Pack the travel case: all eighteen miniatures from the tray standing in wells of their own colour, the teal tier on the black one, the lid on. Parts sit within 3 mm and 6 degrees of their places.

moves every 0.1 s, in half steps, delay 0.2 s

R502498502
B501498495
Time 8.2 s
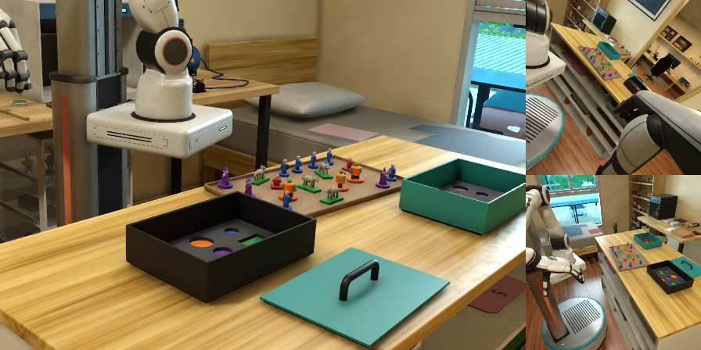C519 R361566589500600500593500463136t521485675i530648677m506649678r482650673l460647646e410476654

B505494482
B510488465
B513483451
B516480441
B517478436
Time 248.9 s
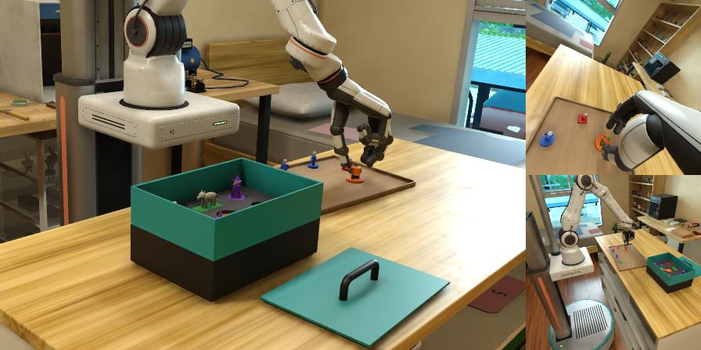C519 R558602599504600502594496533034t521539677i534594678m509594678r486557594l470556585e470464623

hold
hold
hold
Rt500507500i500494500m500494500
Rt500512500i500488500m500489500
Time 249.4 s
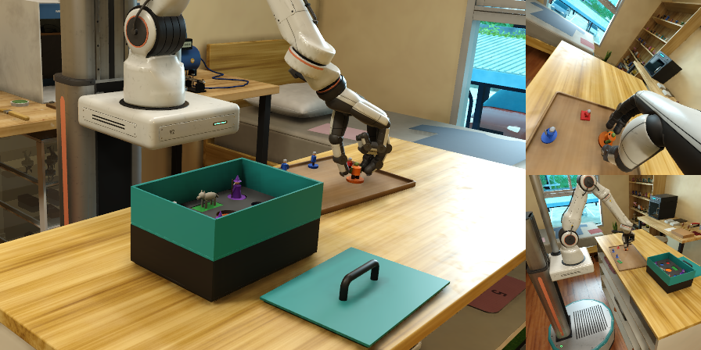C519 R558606599504600501594496533034t521539677i534594678m509594678r486557594l470556585e472465622

Rt500509500i500491500m500492500
Rt501505499i499498499m500498499r500501499l500500499
Rt501507497i499498498m500498498r500500496l500500496
Rt501507498l501500496
R498488500i500496499m500497499r500500496l501501496
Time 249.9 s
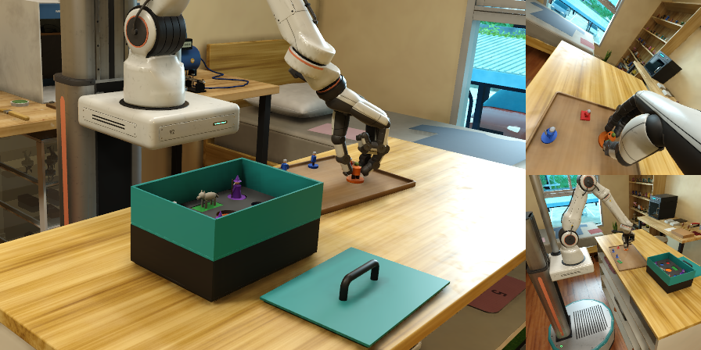C519 R558606599504600501594496533017t521548676i534586678m509586678r486557593l470556584e472465622

R498472498t500505499r500500496l501501496
R491452491r499500496
R479436479r499501496l500501497
R464432461r500501496l500501497
R449440443
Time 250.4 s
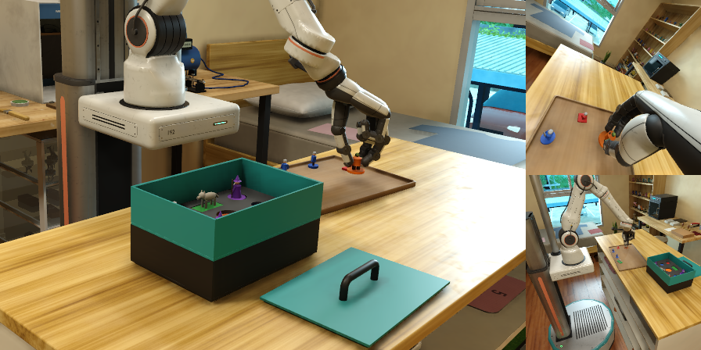C519 R557599597504600501594495533015t521549676i534585678m509585677r486557586l470557578e468463624

R439452433r500501496l500501497
R433460423
R433470419
R435476417r499502498l500501498
R437478417
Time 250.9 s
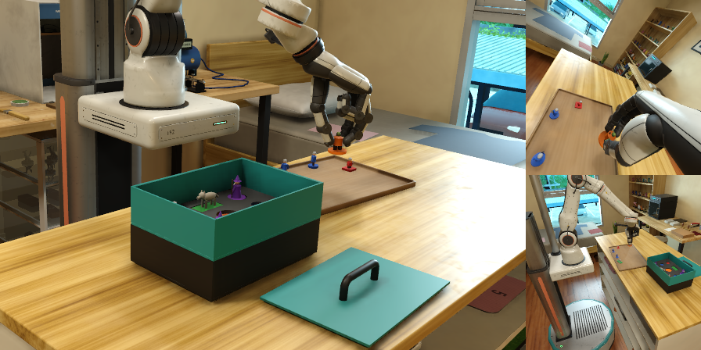C519 R542585580505600501594495533015t521549676i534585678m509585677r486558581l469559574e457459626

R438478416
R438480412r500502499
R440480412
R444478412
R446480411
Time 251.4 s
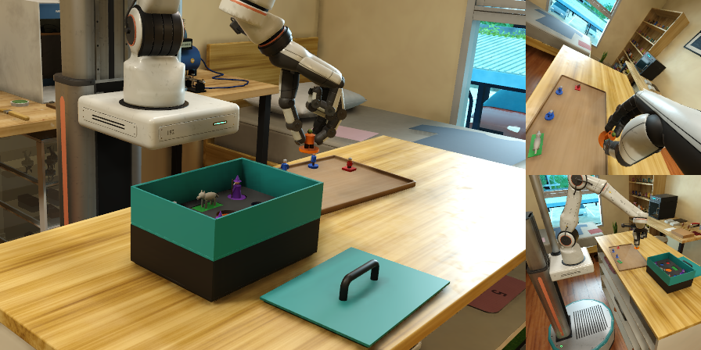C519 R525579557505600502594495533015t521549676i534585678m509585677r486560579l469560572e453460619

R447480409
R449480407
R451478406
R453480406
R457480405
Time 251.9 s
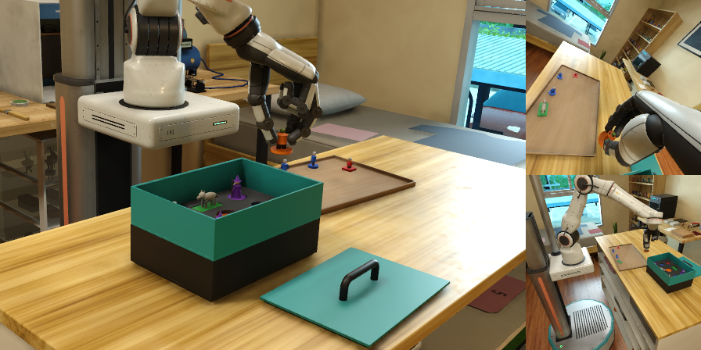C519 R510573533505600502594495533015t521549676i534585678m509585677r486561579l469560572e450465606

R459480405
R459484405
R459488405
R464494410
R467502418
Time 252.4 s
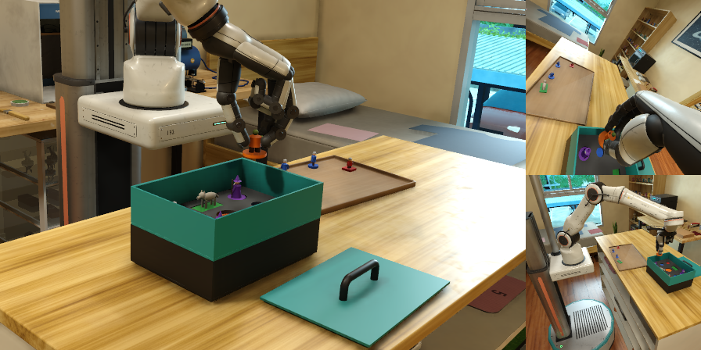C519 R498568506504600502594495533015t521549676i534585678m509585677r486561579l469560572e448477589

R476512439
R486520464
R494518485
R498508498
R500498502
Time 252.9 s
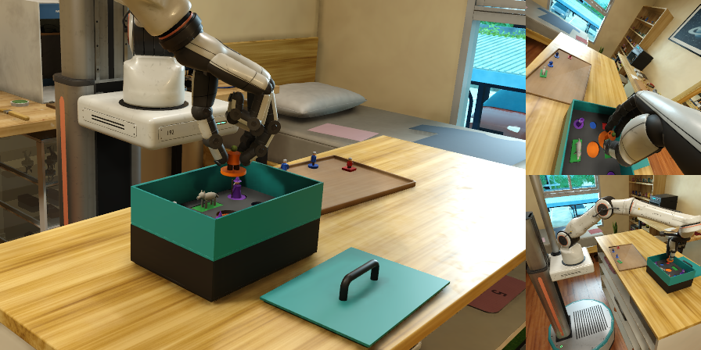C519 R491571489504600502594495533015t521549676i534585678m509585677r486561579l469560572e446493574

hold
hold
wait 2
R503496506t499505499
hold
hold
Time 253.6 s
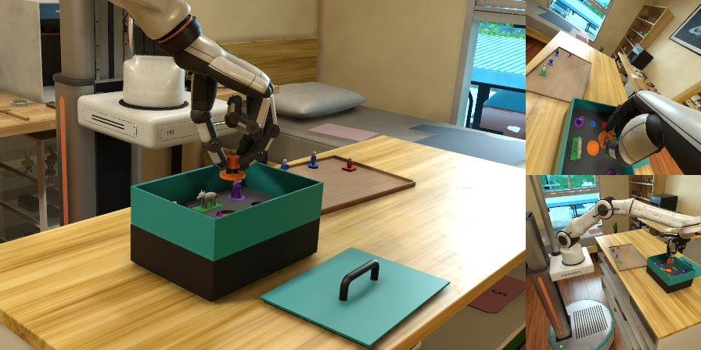C519 R491572489504600501594496533015t521549676i534585678m509585677r486561579l469560572e446494574

hold
R496514503
R492530503
R492544503
R496550501
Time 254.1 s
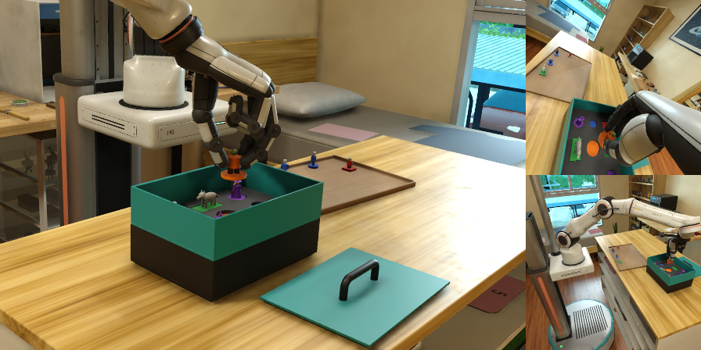C519 R491573489504600501594496533015t521549676i534585677m509585677r486561579l469560572e446493574

R500546502
R501538504
R501522504
R498516502
R498512502
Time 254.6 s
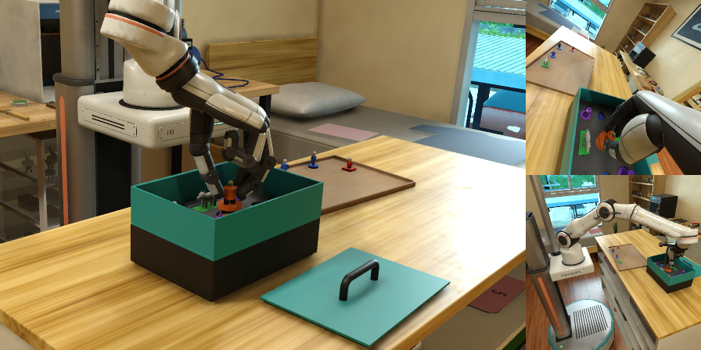C519 R490586489504600502594496533015t521549676i534585677m509585677r486561579l469560572e446497572

R500510502
R501506504
hold
hold
hold
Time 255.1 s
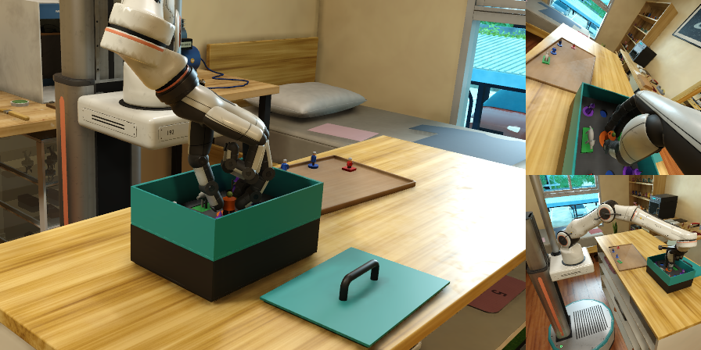C519 R490590489504600502594496533015t521549676i534585678m509585677r486561579l469560572e446498571

Rt500504499i499498500m500498500
Rt500501500i500499500m500499500
Rt500499500i500501500m500501500
Rt500499500
Rt500498500i500502500m500502500
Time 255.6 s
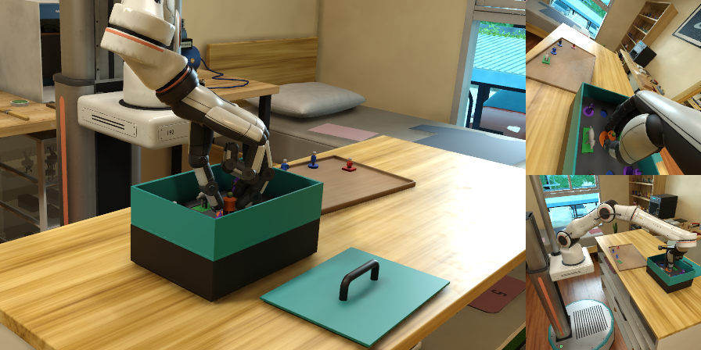C519 R490589489504600501594496533015t521549676i534586678m509586678r486561579l469560572e446498571

Rt500497500i500503500m500503500
hold
Rt500497500i500501500m500501500r500498503l501498503
R500494502t501498500r500498505l500498505
R500480502r500495507l501497508
R500464502r500498508l501498507
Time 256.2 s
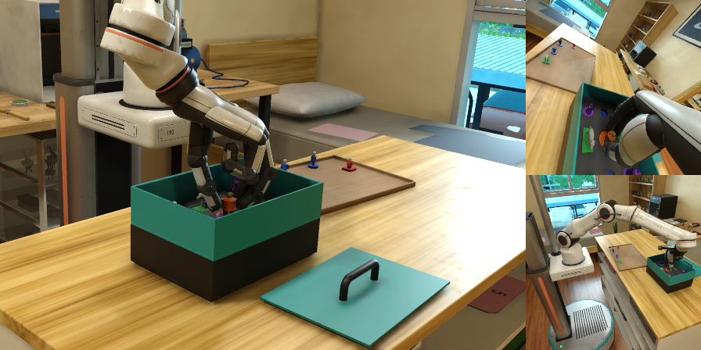C519 R490589489504600501594496533023t520545677i534589678m509589678r486561580l469559572e446498571

R499444504i500501500m500501500r500500506l500500504
R499434508r500501505l500500502
R504438526500498500500r500500503l501500502
R511456547r500500503l501500502
R517474572500498500500r500500502l501500502
